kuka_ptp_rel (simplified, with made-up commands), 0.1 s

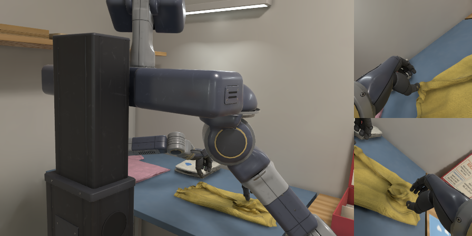R joints 54 42 -93 125 5 -86 55, 450 -124 78, 21 0 -98, 98 0 21, 30, tips 15 25 124, 21 70 125, 4 69 125, -12 70 121, -28 72 109. L joints 48 53 -95 111 1 -71 67, 538 118 75, 37 0 -93, -93 1 -37, 30, tips 15 -24 124, 21 -69 126, 4 -69 125, -12 -70 122, -28 -72 110. Torso joints 508. Base. Camera -490 -506 484, 79 60 -16, 61 -79 4

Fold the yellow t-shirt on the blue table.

R: PTP_REL {A1 -0.03, A2 0.01, A3 0.05, A4 -0.19, A5 0.03, A6 0.17, A7 -0.03}
R: GRIP(30.3)
L: GRIP(33.4)
L: SET_thumb({thumb_x 0.3, thumb_y 2.7, thumb_z 0.4})
L: SET_index({index_x 0.3, index_y -2.4, index_z -0.1})
L: SET_middle({middle_x 0.1, middle_y -3.2, middle_z -0.3})
L: SET_ring({ring_x 0.0, ring_y -2.9, ring_z 0.0})
L: SET_little({little_x -0.1, little_y -2.9, little_z 0.0})
